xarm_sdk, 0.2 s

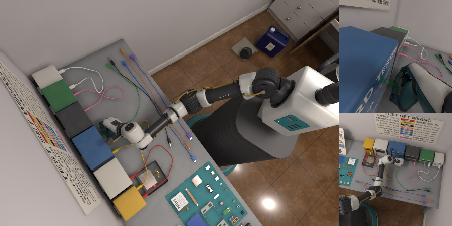R 465 -658 28, 38 -16 -91, -38 -93 0, 1, tips 17 34 107, 19 58 108, 7 44 68, -10 40 60, -21 39 54. Base. Camera 591 -435 1118, -35 0 -94, -51 84 18
arm.set_servo_cartesian([465.2, -657.5, 28.2, 180.0, -24.6, -22.3])
arm.set_gripper_position(13)
arm.move_thumb(17.3, 34.3, 106.6)
arm.move_index(19.2, 57.6, 108.2)
arm.move_middle(6.6, 43.8, 67.6)
arm.move_ring(-9.9, 40.0, 59.9)
arm.move_little(-20.8, 39.4, 54.3)
base.move(0.0, 0.0, 0.0)

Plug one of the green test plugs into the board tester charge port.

arm.set_servo_cartesian([469.2, -657.1, 30.2, 180.0, -24.9, -22.2])
arm.set_gripper_position(0)
arm.move_thumb(19.6, 52.1, 96.0)
arm.move_index(21.6, 41.1, 97.3)
arm.move_middle(6.6, 43.8, 66.4)
arm.move_ring(-10.1, 40.9, 58.3)
arm.move_little(-20.7, 39.1, 52.8)
base.move(0.1, -0.1, 0.0)
